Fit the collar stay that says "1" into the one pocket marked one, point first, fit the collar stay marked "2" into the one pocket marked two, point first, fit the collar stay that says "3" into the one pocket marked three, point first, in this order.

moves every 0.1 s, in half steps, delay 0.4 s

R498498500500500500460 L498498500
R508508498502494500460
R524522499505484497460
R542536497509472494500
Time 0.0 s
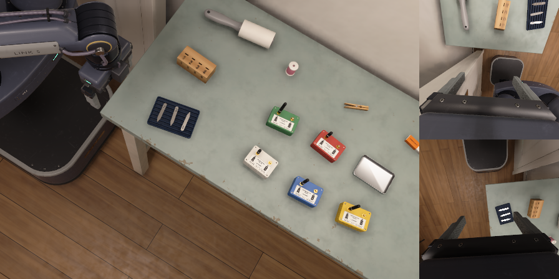C572 R470721350500600500552500586110e393656335 L485716426500600500448500414110e421652472

R556546496513458493460
R563554497514446489460
R567558498517436484460
R567554498518430480464
R565552496518428478500
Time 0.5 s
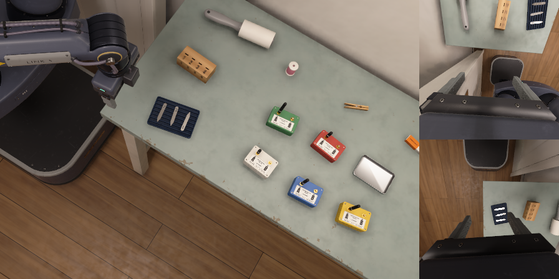C572 R478727350502600506534494594068e400660332 L485716426500600500448500414110e421652472

R563552499517426474500
R561552499516428470500
R557554498513430466500
R554558496513430465500
R551562497512434463500
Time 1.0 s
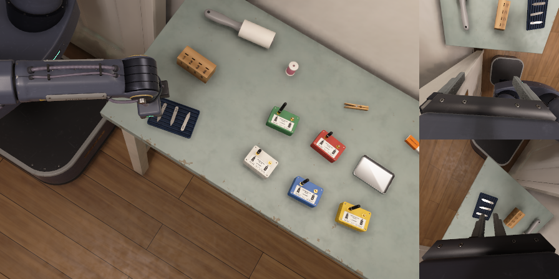C572 R496742349509596525472478594018e414674323 L485716426500600500448500414110e421652472

R544568497510438463500
R532570497507448466500
R520570498506458470500
R508558498504472479500
R502546500503482487500
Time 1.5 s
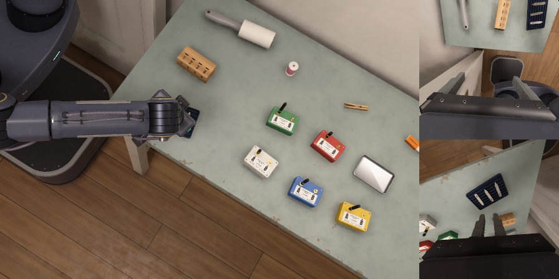C572 R510758349516588544419487557018e423692314 L485716426500600500448500414110e421652472

R500526502501492494500
R498510500
hold
hold
hold
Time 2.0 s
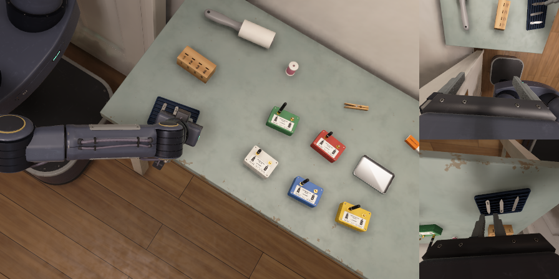C572 R513771348519584551407499536018e426703309 L485716426500600500448500414110e421652472

hold
hold
R496498501
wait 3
R498506498
R498516498
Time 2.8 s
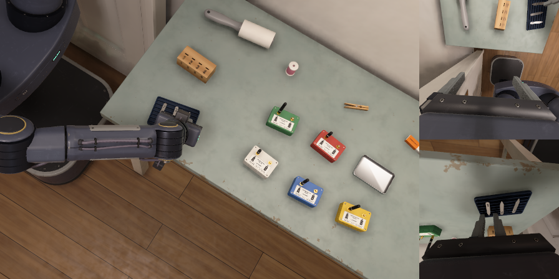C572 R513772348519584551407500536018e426704309 L485716426500600500448500414110e421652472

R498524498
R498524500
R498518500
R500512500500502498500
hold
R498500498500500500482
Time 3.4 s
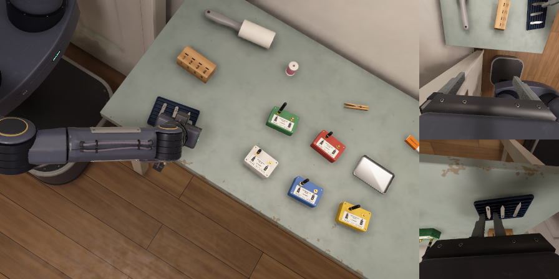C572 R513776348519584551407499536018e426705309 L485716426500600500448500414110e421652472

R498498498
hold
hold
hold
hold
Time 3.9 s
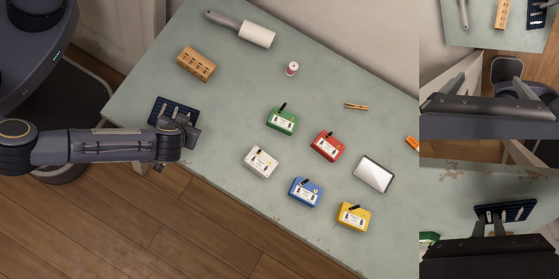C572 R513778348520584551407500536018e427707308 L485716426500600500448500414110e421652472

R496496501502502500500
R494480501503508503500
R494464501506516507500
R491452508511530514500
R485454514515544521500
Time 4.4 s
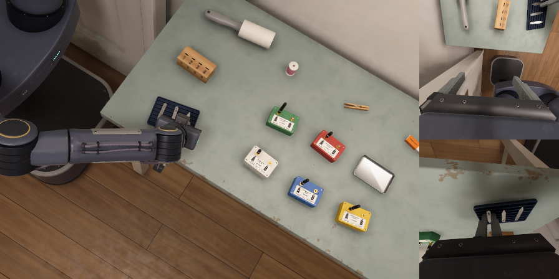C572 R513778348520584551407500536008e427707308 L485716426500600500448500414110e421652472

R483452524520556528500
R481454535525562531500
R481460543528564535500e480460504
R482466549528564537500e484464510
R487472552531564538500
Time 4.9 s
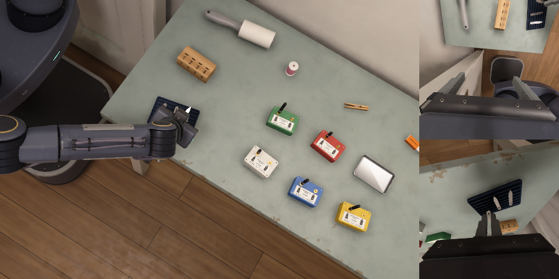C572 R511769350523582552420485558008e423700308 L485716426500600500448500414110e421652472

R489478554531564538500
R491482553531562538500
R491482553533562538500
R495482552533560538500
R499482551535560539500
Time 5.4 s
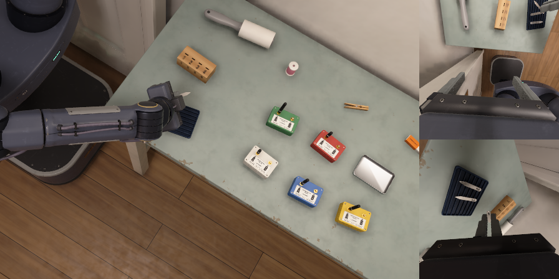C572 R507760363530576558480446582008e418688311 L485716426500600500448500414110e421652472

R502482549536560541500
R503480544536558541500
R504480546538558543500
R505482544540556543500
R507480543540556545500
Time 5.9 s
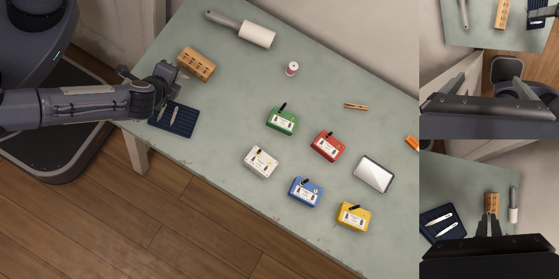C572 R506756377536570562542429556008e418681318 L485716426500600500448500414110e421652472

R508482539540554545500
R510484539542552544500
R510490537542552544500
R510500535542548542500
R507512531539544541500
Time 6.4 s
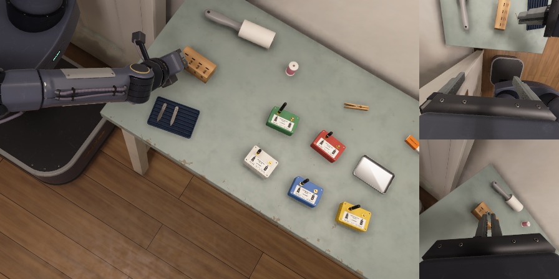C572 R508751387541564565581442506008e419677325 L485716426500600500448500414110e421652472

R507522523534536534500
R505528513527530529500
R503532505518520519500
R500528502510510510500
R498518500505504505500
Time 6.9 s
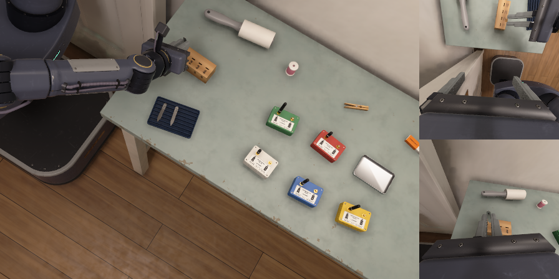C572 R511752396546557568588483455008e421678330 L485716426500600500448500414110e421652472

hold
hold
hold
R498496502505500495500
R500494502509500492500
